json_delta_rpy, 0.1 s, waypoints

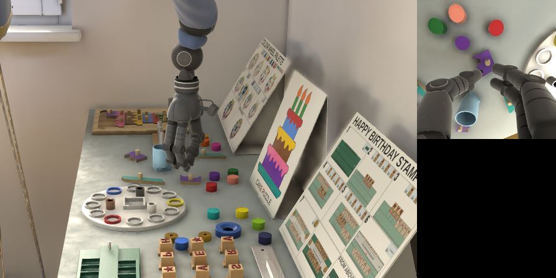R 592 -254 58, -1 -1 -100, -70 -72 1, 16, tips 0 -20 177, 15 19 178, -15 18 178. Camera 292 -1866 648, 21 93 -31, 98 -21 2

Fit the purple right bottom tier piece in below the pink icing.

{"arm": {"position": {"x": 5.9, "y": -6.4, "z": -25.7}, "rotation": {"roll": 0.2, "pitch": 0.1, "yaw": -0.1}, "thumb": {"thumb_x": 0.0, "thumb_y": -1.5, "thumb_z": 0.0}, "index": {"index_x": 0.0, "index_y": -0.2, "index_z": -0.1}, "middle": {"middle_x": 0.0, "middle_y": -0.5, "middle_z": 0.1}}}
